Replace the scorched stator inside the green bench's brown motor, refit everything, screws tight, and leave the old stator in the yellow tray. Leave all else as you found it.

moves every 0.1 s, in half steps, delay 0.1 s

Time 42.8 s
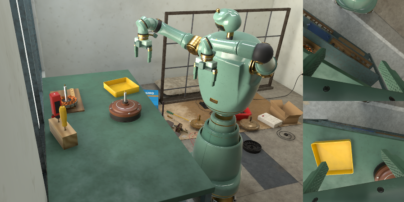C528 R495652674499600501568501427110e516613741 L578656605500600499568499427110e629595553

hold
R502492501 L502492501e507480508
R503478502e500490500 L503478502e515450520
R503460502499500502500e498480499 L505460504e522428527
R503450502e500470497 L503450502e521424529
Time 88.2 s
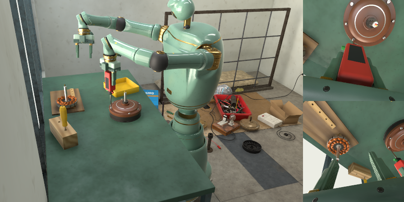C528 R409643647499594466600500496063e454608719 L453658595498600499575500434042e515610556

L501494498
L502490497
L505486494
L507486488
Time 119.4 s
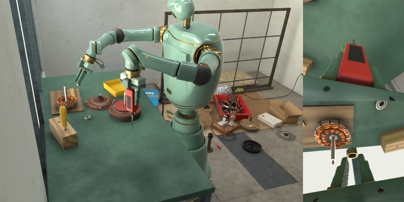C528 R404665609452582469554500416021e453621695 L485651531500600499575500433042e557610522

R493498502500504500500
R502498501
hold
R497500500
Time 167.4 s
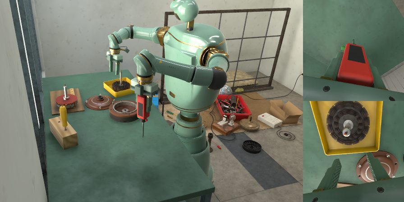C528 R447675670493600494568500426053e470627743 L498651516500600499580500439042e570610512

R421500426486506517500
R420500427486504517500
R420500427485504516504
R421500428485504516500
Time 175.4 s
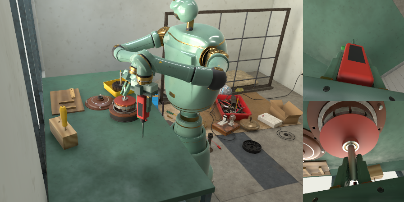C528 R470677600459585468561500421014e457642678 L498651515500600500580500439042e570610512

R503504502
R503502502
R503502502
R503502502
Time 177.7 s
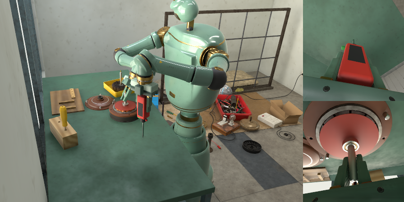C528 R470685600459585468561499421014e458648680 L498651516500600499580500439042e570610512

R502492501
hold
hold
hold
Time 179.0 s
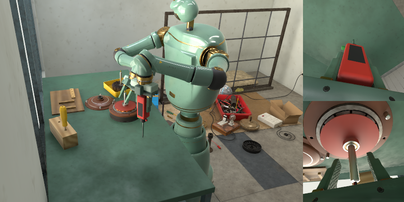C528 R470685600458585468561500421054e458647680 L498651516500600500580500439042e570610512

R530444521
R532438530501500498500
R527456549507500491500
R508482565514502483500
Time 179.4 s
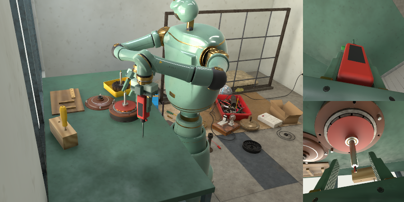C528 R476675604458585468561500421061e455639679 L498651515500600500580500439042e570610512

R468502567516502477500
R435514561517502475500e498516584
R419518558517502475500e503520584
R417518557517504478500e505508568
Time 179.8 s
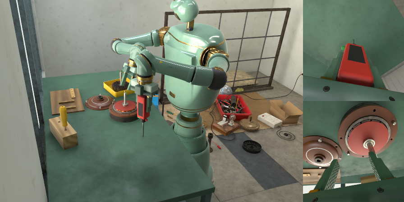C528 R470674617471593478560500420061e453636692 L498651516500600499580500439042e570610512

R418516556517504478500e505500555
R421516555516502480500e505498542
R423516554514502478500e503498532
R428514550513502480500e501496518
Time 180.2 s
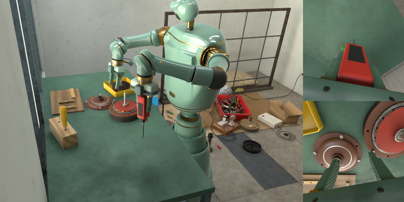C528 R452678629487599491558500419061e455637705 L498651516500600499580500439042e570610512

R441510540511502486500
R462504526507502491500
R485502513
R496500505503500500500
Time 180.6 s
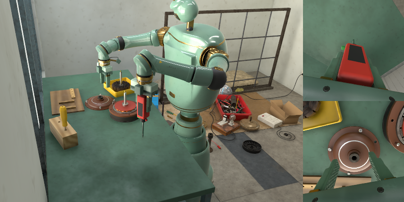C528 R439680637499600499557500418061e455636708 L498651516500600499580500439042e570610512

hold
hold
hold
R500500500
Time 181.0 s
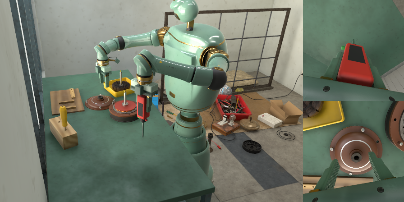C528 R439680638500600500557501418061e455636708 L498651516500600499580500439042e570610512

R492510494
R484524488
R474542482
R468554480
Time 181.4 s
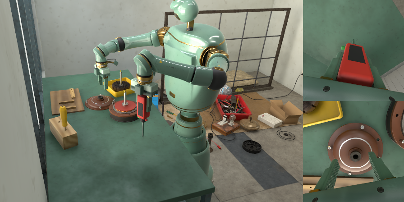C528 R436684636500600500557501418061e455638706 L498651516500600499580500439042e570610512

R475558483
R487554490
R495546496499502502500
R500536500
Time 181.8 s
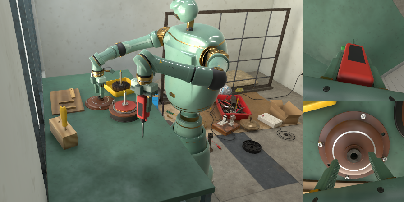C528 R431696633500600501557501418061e456645700 L498651516500600499580500439042e570610512

R502528501
R502520501
R502510501
hold
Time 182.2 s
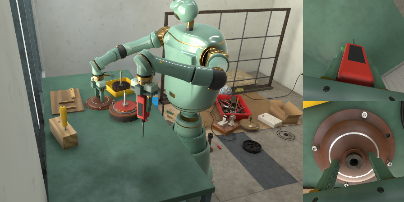C528 R431702633499600500557500418061e458648700 L498651516500600499580500439042e570610512

hold
R500500500500500500460
R500500500500500500460
R502498501500500500460
R500498503500500500490
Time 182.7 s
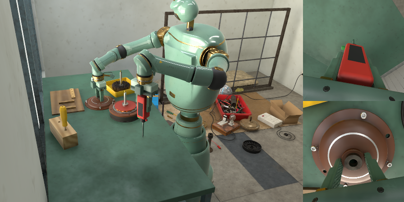C528 R431702632499600500557500418045e458649700 L498651516500600499580500439042e570610512

R500498503500500500490
R500498503500500500490
hold
R500498500
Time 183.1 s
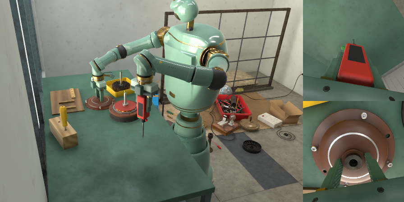C528 R431702633500600500557500418046e458649700 L498651516500600499580500439042e570610512

hold
hold
hold
hold
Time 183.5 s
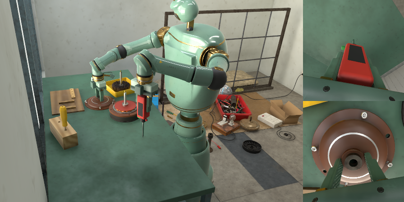C528 R431702633500600500557500418046e458649700 L498651516500600499580500439042e570610512

hold
hold
hold
R500486500
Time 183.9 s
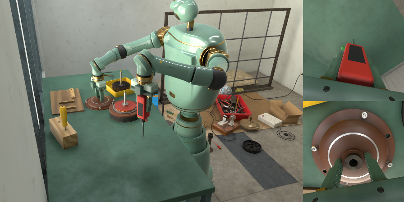C528 R431702633500600500557500418046e458649700 L498651516500600499580500439042e570610512

R500472500
R500454500
R501438498
R501426498500498500500e490468500
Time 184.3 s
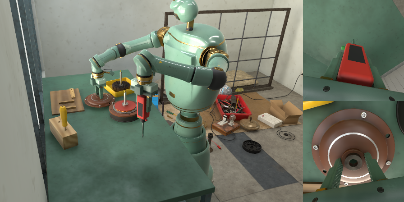C528 R431696633500600500557500418046e457646700 L498651516500600499580500439042e570610512

R503420500500496500500
R512416494498492499500
R524418488500488500500
R538422484500486500500
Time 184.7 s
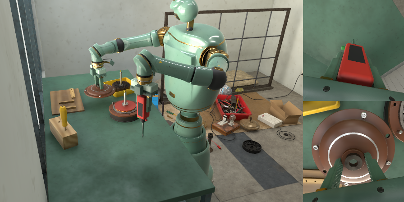C528 R432680632500600500560500420046e454638700 L498651516500600499580500439042e570610512

R544424479499484502500
R547426479499484502500
R547428479498484499500
R538442484500488497500
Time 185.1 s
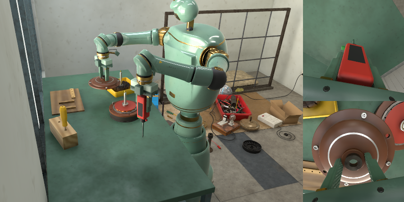C528 R441665628499600500569501427046e452627698 L498651516500600499580500439042e570610512

R529456489500490500500
R517474495
R507488498
hold
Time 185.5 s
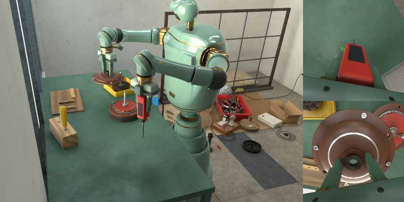C528 R446658626499600500573500431046e451621696 L498651516500600499580500439042e570610512

hold
hold
R518496486e500506487
R536496470
R550496455
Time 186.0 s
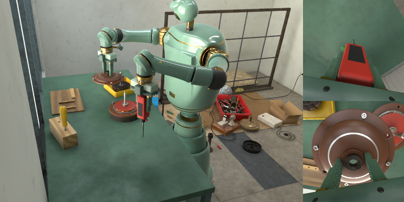C528 R447658624500600500572500431046e451621694 L498651516500600499580500439042e570610512

R559496447
R563498445
R562496447e508496441
R562496447500500497500
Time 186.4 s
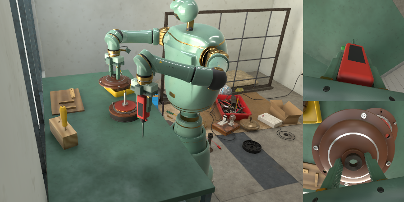C528 R459658614499600500573500431046e452619684 L498651516500600499580500439042e570610512

R561500448
R544518463500500500500
R527538478
R512552491
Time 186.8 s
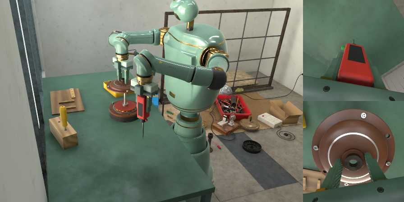C528 R470660603500600500572500431046e454619672 L498651515500600499580500439042e570610512

R503554500e504550498
R500544503
R500532503
R500514503
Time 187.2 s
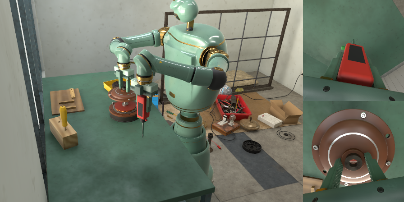C528 R472671602500600500573500431046e455629671 L498651516500600500580500439042e570610512

hold
hold
R502496501
R502498501
R502504501
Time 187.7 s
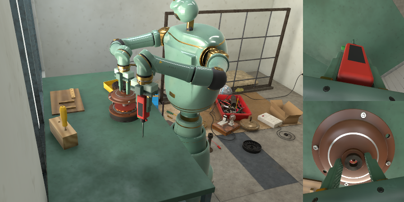C528 R472674602500600500573500431046e456630671 L498651516500600499580500439042e570610512

R502510501
R502514501502502501500
R502516501
R502518501500500500500
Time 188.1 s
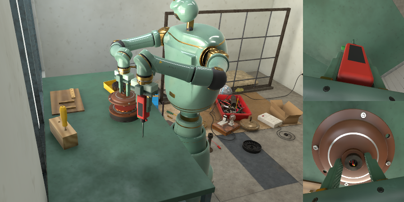C528 R472677602500600500572501431046e456632671 L498651516500600499580500439042e570610512

R502522501
R500528503
R503528502
R503526502
